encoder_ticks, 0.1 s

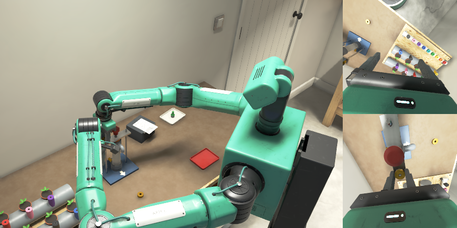R joints 75 11 -71 63 -111 97 162, 717 -42 232, -1 0 -100, -92 40 0, 28. L joints 91 47 -82 103 92 -98 55, 585 242 350, 0 0 -100, 0 100 0, 110. Torso joints 722. Base. Camera 14 989 1346, 28 -74 -61, -91 -41 7
2898,2170,1245,2765,786,3155,3892,28,3080,2588,1116,3217,3098,931,2679,110,722,0,0,2048

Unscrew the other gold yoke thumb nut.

2903,2176,1231,2774,794,3146,3763,0,3080,2588,1116,3218,3098,931,2680,110,722,0,0,2048
